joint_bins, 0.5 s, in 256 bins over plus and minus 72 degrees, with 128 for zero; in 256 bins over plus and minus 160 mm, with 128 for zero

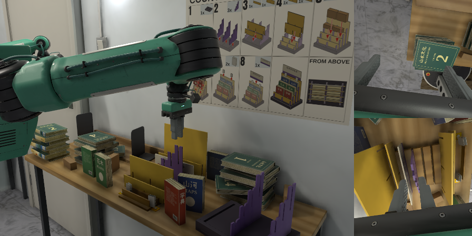R joints 109 52 -115 108 99 -77 139, 558 -276 985, 0 1 -100, -100 -6 0, 20. L joints 136 85 -120 114 -81 102 -151, 442 490 1096, 1 0 -100, 0 -100 0, 110. Torso joints 628. Base. Camera -147 -945 1283, 70 67 -24, 69 -73 -1

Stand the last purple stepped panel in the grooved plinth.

121 128 127 128 123 134 130 46 128 128 128 128 128 128 128 255 128 128 128 128
